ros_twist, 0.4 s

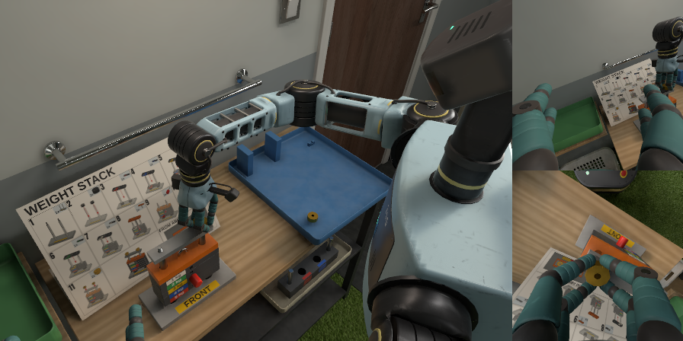R 482 -46 217, 0 0 -100, -2 100 0, 4, tips 19 -10 130, 19 10 130, -19 9 130, -19 -8 130. L 444 323 416, 77 -63 -7, -62 -72 -32, 112, tips 19 66 131, 19 -66 131, -19 -66 131, -19 66 131. Base. Camera 190 451 871, 24 -71 -66, -94 -34 3

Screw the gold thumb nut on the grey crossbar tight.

right_twist: {linear: {x: 0.000, y: 0.000, z: 0.001}, angular: {x: 0.00, y: 0.00, z: -0.04}}
right_gripper: {position: 0.002}
right_thumb: {thumb_x: 0.002, thumb_y: -0.029, thumb_z: 0.012}
right_index: {index_x: 0.000, index_y: 0.044, index_z: 0.020}
right_middle: {middle_x: 0.000, middle_y: 0.041, middle_z: 0.019}
right_ring: {ring_x: 0.000, ring_y: -0.039, ring_z: 0.019}
left_twist: {linear: {x: 0.000, y: 0.000, z: 0.000}, angular: {x: 0.00, y: 0.00, z: 0.00}}
left_gripper: {position: 0.112}
left_thumb: {thumb_x: 0.000, thumb_y: 0.000, thumb_z: 0.000}
left_index: {index_x: 0.000, index_y: 0.000, index_z: 0.000}
left_middle: {middle_x: 0.000, middle_y: 0.000, middle_z: 0.000}
left_ring: {ring_x: 0.000, ring_y: 0.000, ring_z: 0.000}
cmd_vel: {linear: {x: 0.000, y: 0.000}, angular: {z: 0.000}}
